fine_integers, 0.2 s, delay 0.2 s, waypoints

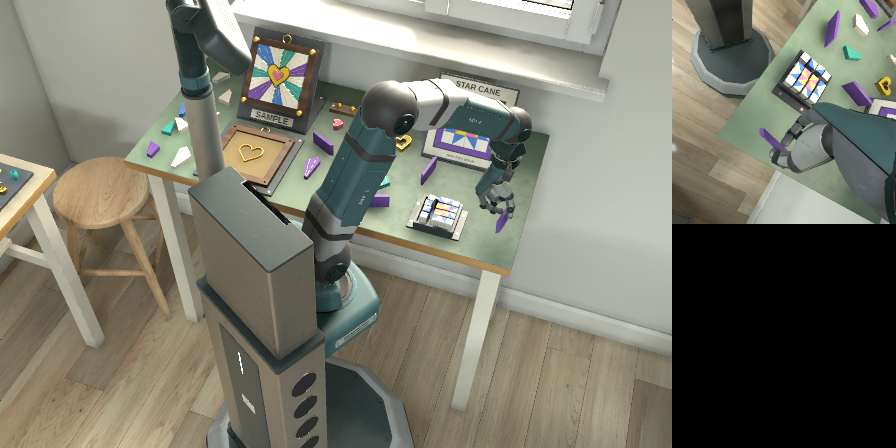R 501 -115 854, 21 -56 -80, -28 75 -60, 0, tips 20 42 122, 18 59 109, 5 40 64. Base. Camera -520 -737 2108, 42 51 -75, 76 -64 0
50139,-11466,85391,-5109,28297,-9475,0,2016,4158,12198,1819,5857,10863,538,4025,6365,0,0,0

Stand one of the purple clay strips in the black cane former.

48873,-9924,86587,4392,30348,-10170,0,2137,4618,11981,1822,5641,10837,559,4071,6417,0,2,0
